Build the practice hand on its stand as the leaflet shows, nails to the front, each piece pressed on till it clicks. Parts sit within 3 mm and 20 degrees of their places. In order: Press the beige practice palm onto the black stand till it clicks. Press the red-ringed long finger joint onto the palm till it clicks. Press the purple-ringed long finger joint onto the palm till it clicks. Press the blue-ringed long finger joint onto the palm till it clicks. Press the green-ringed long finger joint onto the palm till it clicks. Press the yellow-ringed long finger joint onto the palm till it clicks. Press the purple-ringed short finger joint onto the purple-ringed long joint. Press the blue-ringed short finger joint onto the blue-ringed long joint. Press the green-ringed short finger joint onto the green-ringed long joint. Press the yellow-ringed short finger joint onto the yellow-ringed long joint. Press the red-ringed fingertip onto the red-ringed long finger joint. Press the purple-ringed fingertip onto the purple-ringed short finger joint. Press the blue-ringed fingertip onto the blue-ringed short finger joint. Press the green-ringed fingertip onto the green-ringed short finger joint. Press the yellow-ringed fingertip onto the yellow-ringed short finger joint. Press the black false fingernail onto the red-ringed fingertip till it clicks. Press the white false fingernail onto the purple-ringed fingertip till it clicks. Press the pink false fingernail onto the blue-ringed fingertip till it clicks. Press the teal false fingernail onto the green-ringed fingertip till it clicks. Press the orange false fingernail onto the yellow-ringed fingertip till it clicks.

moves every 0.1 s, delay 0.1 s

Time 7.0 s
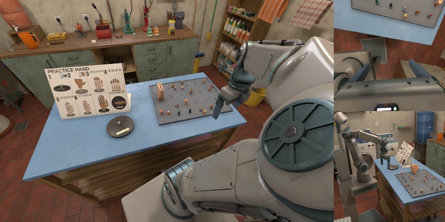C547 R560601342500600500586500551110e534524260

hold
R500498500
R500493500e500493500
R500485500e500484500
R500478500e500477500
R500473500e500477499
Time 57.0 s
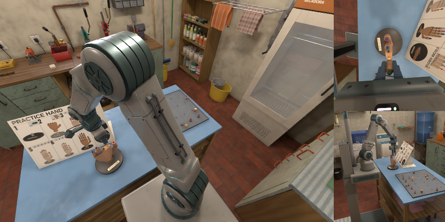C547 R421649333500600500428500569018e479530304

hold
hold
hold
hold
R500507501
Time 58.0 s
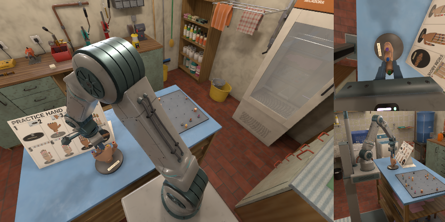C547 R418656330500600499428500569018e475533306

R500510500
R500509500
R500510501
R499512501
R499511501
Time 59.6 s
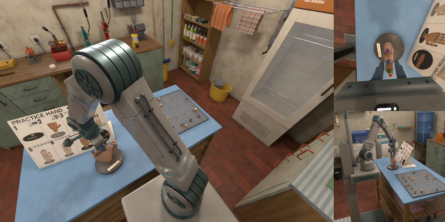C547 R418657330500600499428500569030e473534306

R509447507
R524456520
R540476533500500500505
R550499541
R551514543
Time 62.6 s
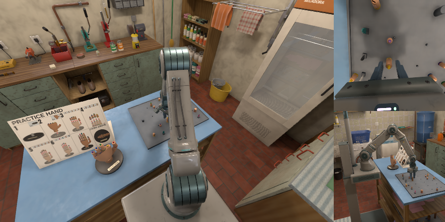C547 R501688400501600500428500569035e507553352

R500508500
hold
R500500500
R500500500500500500465
hold
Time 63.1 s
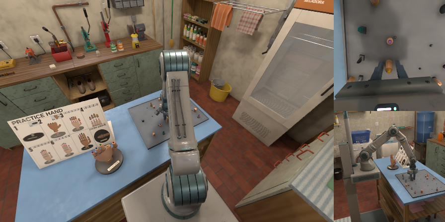C547 R501691400501600501428500569035e506556354

hold
hold
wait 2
R500488500
R499475499e499483486
R492461493e495473475
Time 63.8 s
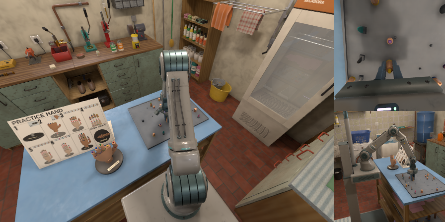C547 R501690400501600500428500569017e506556353

R483456484e491469468
R468462473e484470465
R457473464e478475467
R450481458e475479468
R448482458e476481467
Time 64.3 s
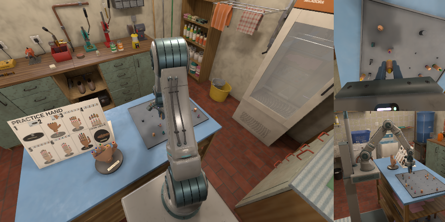C547 R489672390501600501428500569017e500542339

R449482457e479483467
R449482457500500501500e481485467
R449482457e483487467
R449482458
R450482458
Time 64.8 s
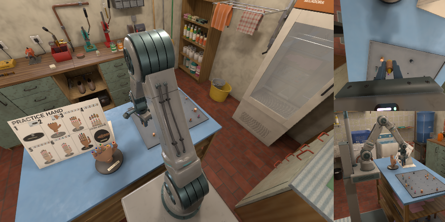C547 R461662367501600501428500569017e488532318

R450482458
R450482457
R449482458
R450482459
R454483461
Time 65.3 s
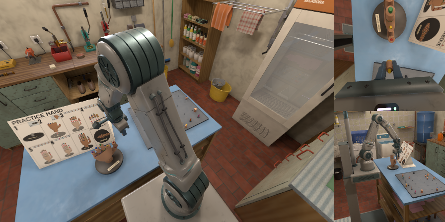C547 R438654347501600501428500569017e483529308

R464489469
R476496480
R489501491
hold
R500500500
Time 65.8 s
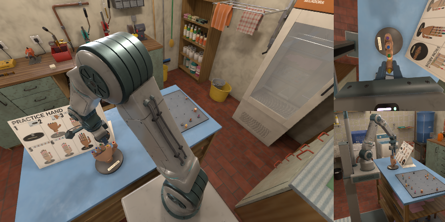C547 R422649334501600501428500569017e479530302

hold
R500500500
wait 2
R500507501
R499513501
R499517501
R499514500e490505501
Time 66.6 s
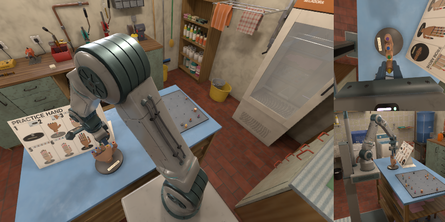C547 R422652334501600500428500569017e477531304

R501512500
R500510500
R500510501
R500510500
R500510500
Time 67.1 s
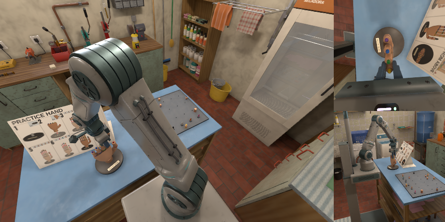C547 R422658334501600500428500569017e473533305

R500512500
hold
R500508500
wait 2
R500504500
R500501500500500500512
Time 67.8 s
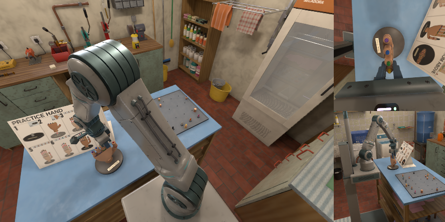C547 R421660334500600501428500569017e472534306

R500500500
hold
hold
R500497500
R500487500
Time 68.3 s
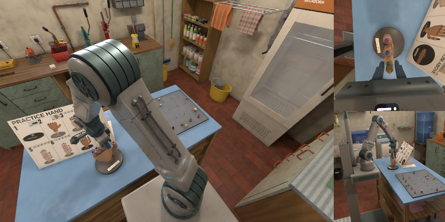C547 R422660334500600501428500569029e472534305

R501473501
R506454503
R513446509
R528462522
R543489536499500500503
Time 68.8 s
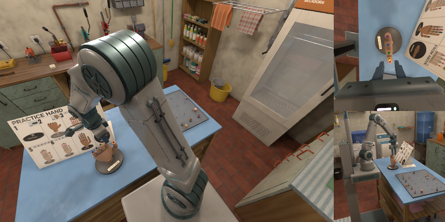C547 R425641337500600501427499569029e486526300

R550514543
R550527544
R550533541
R549535541
R549535541
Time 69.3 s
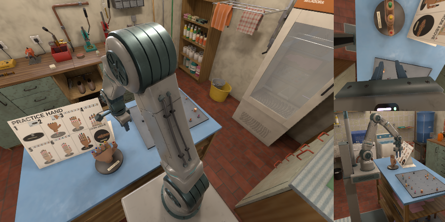C547 R447649355500600500427500569032e490528308

R549535541
R549534541
R549534541e507520541
R548533540
R546532539
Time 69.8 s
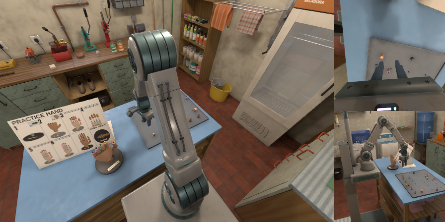C547 R474668378500600500428500569032e493538331

R538526532
R528519523
R514509511
hold
R500500500500500499500
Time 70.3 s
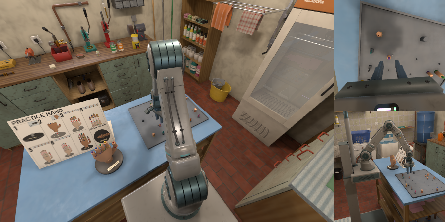C547 R489678390499600500428499569032e499545342

hold
hold
R499508499
R499517499
R499526499
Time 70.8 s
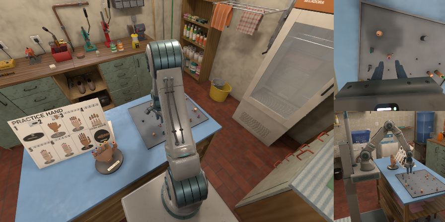C547 R488679390500600500428500569032e498545342

R499529500
R500525500
R500517500
R500508500
R500503500
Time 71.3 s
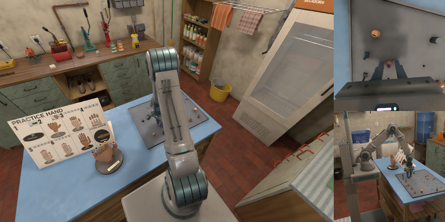C547 R488691389500600500428500569032e497553349

hold
R500500500500500500468
hold
hold
hold
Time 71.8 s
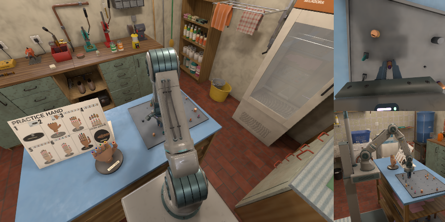C547 R488692389500600500428500569014e496553350

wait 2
R500487500
R498472499
R491457492
R480452481e493467461
R466457470e485469456
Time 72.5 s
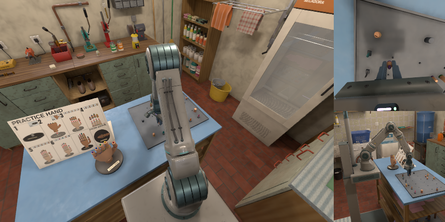C547 R487682388500600500428500569014e497547344

R455465461e481474456
R449471456e481478458
R448472455e485481459
R449472456e488483460
R450472456
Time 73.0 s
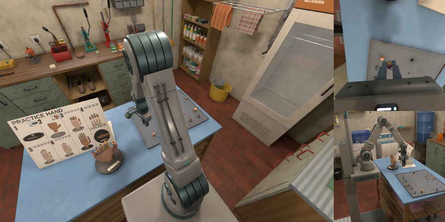C547 R465664370501600501428500569014e489534322

R450472456
R450472456
R449472456500500501500
R449471456
R450472456
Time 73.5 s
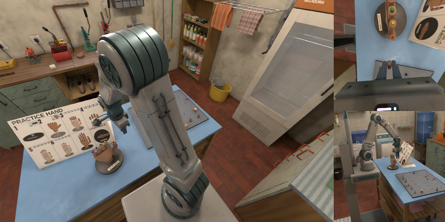C547 R440649348500600501428500569014e486528305

R450472456
R449476456
R452482459
R466501471
R482517485
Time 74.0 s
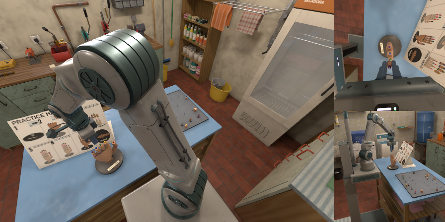C547 R414637326500600501428500569014e481527296

R494517495
hold
hold
hold
hold
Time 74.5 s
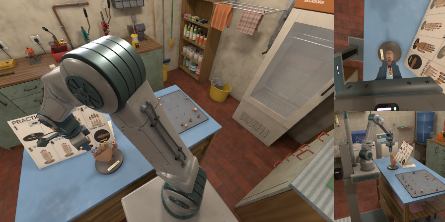C547 R410641321500600500428500569014e477529297

R500507501e494502498
R500514501
R500518501
R500515501
R500512500
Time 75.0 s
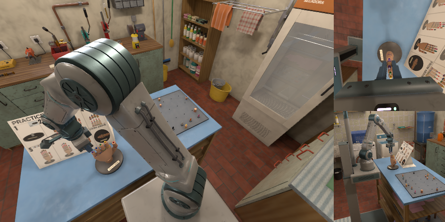C547 R410646322500600500427500569014e474531297

R500510500
R500510500
R500509500
R500510500
R500512500
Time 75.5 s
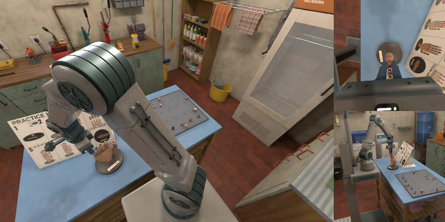C547 R410651322500600500428500569014e471532298

R500511500
hold
hold
R500504501
R500501501500500500512
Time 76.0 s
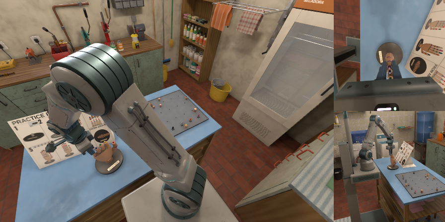C547 R409652322500600500428500569014e470533299

hold
R500500500
hold
R500497500
R500486500
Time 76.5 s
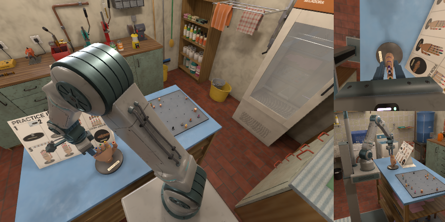C547 R410652322500600500428500569026e470533299

R502473502500501500500
R513462513500505501500
R526462527499511501500
R539478541498518502500
R547499548497523503507
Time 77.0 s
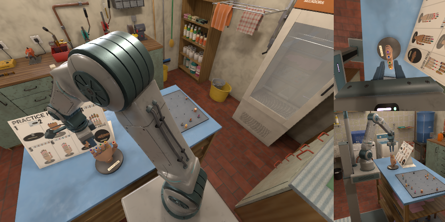C547 R416638329499600500435499576026e480528297

R549513551497522503500
R549516552498519502500
R550517552499516502500
R550517552500516502500
R550517553500516502500
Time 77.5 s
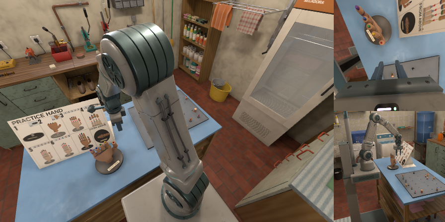C547 R441644355493600498464500593033e488527304

R549516553500516502500
R549516553500516503500e505511530
R550516552500516503500
R550516553500516502500
R549516553500516502500
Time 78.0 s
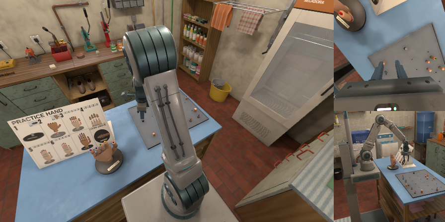C547 R469653384488599500495500600033e493533322

R549517553500516502500
R550517552501516503500
R550516553501516503500
R550516553501516502500
R549516553501516502500e516530537
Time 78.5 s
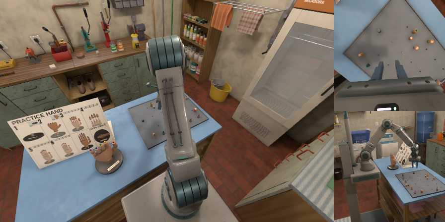C547 R491661408484599503520500598033e499541338

R549516553501516502500
R549515553502516502500
R550516553502516502500
R550516553502516502500
R549516554502516502500
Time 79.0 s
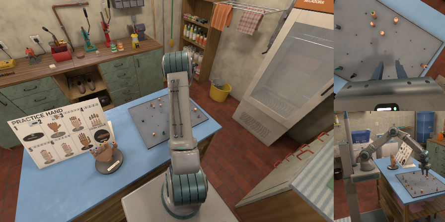C547 R516669434483598509547500588033e509559356

R548515554502516502500
R547515551502515502500
R538513541502512502500
R527509530502509501500
R513504516
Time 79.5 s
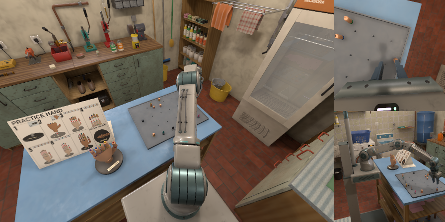C547 R539677458482597515567501574033e524585369

R504501506501502500500
hold
hold
hold
R501508501
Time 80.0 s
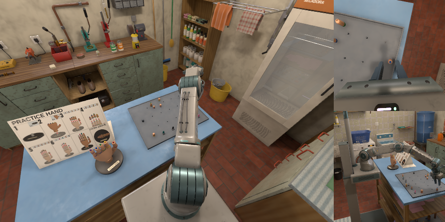C547 R541677461482597517569500572033e527591371

R502517502
R502528501500500499500
R501531501
R500527500
R500518500
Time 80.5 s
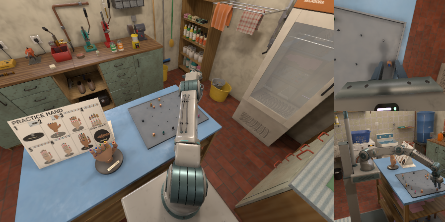C547 R542689461483597517569500572033e528600373

R500509500
hold
hold
R500500500500500500467
hold
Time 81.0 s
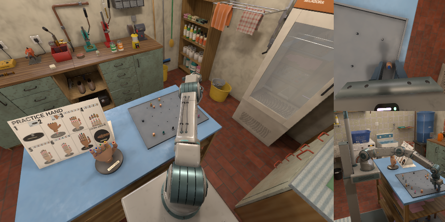C547 R542692461483597517569499572032e528601373

hold
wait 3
R500486500
R499472498500499500500e494480497
R491458490500495500500
R480458478500490500500
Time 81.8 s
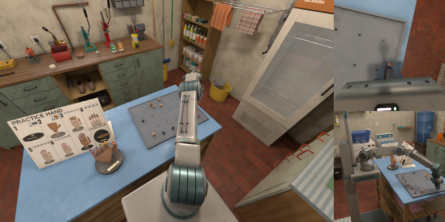C547 R541687461483597517569499573016e527597372

R465464465500486500500
R456477453499484500500
R450484447499483500500
R449486446499483500500
R450485446499483500500e478455470
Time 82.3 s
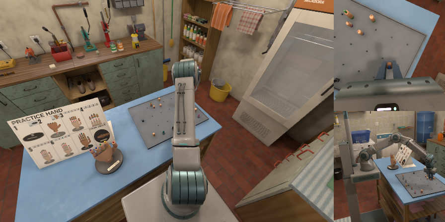C547 R525671443480597513550499586016e517568362

R450485447499483500500e479460470
R449485447499482500500e481464469
R450486447499482500500e483467468
R450486447499483500500e484471468
R450485447499483500500e484473467
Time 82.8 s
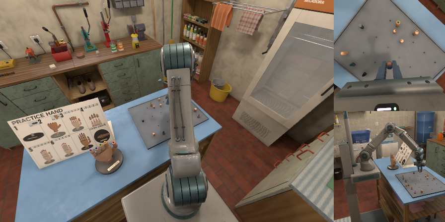C547 R497663414477597505519499598016e506545343

R450485447500483500500e485475467
R450485447500483501500e486478467
R450485447499483501500
R451486447499483500500
R451485448499483500500
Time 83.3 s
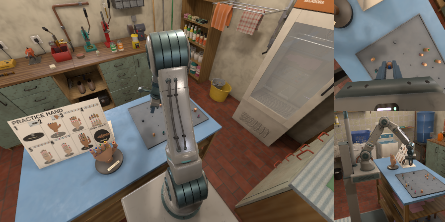C547 R474656390476597499493499600016e500535329

R451485448500483500500
R451485447500483500500
R451485447500483500500
R451485447499483500500
R451485448499483500500
